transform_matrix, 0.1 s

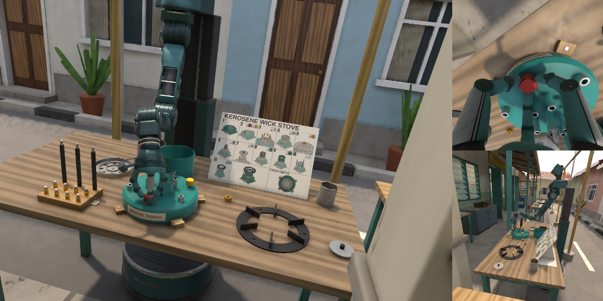R 541 174 87, 0 0 -100, -81 -58 0, 31, tips 0 -23 152, 21 12 152, -21 12 152. Base. Camera 1279 621 595, -89 -26 -36, -32 94 12
matrix: 0.581 -0.814 -0.002 0.541 -0.814 -0.581 -0.002 0.174 0.000 0.003 -1.000 0.087; gripper: 0.031; thumb: 0.000 -0.023 0.152; index: 0.021 0.012 0.152; middle: -0.021 0.012 0.152
base: 0.000 0.000 0.000

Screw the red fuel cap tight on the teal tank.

matrix: 0.839 -0.545 0.002 0.541 -0.545 -0.839 -0.010 0.174 0.007 0.008 -1.000 0.094; gripper: 0.034; thumb: 0.000 -0.025 0.152; index: 0.022 0.012 0.152; middle: -0.023 0.013 0.152
